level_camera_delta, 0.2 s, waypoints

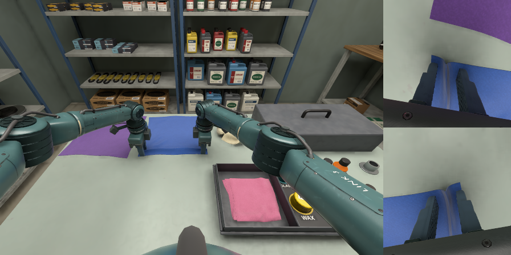R 50 533 493, -1 100 0, 0 0 -100, 26. L -211 533 483, -2 100 1, 2 -1 100, 28. Base. Head 0 40. Camera 547, 0 64 77, 100 0 0

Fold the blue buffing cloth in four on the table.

R500502500501500500499 L500501500499499499500 B500500500 E500500
